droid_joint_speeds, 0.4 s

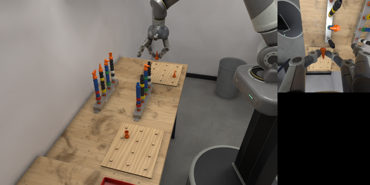R joints 32 25 -9 102 -10 60 -37, 485 -351 258, 4 -2 -100, 92 -39 5, 10, tips 0 -20 175, 30 95 176, 0 14 177, -30 97 176. Torso joints 804. Base. Camera 708 776 840, -8 -80 -60, -99 12 -2

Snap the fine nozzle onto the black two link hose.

[-0.36, -0.03, 0.05, -0.10, -0.11, 0.15, 0.41, 1.00, 0.000, 0.000, 0.000, 0.000, 0.000, 0.000, 0.000, 0.000, 0.000, 0.000, 0.000, 0.000, 0.000, 0.000, 0.000, 0.000]
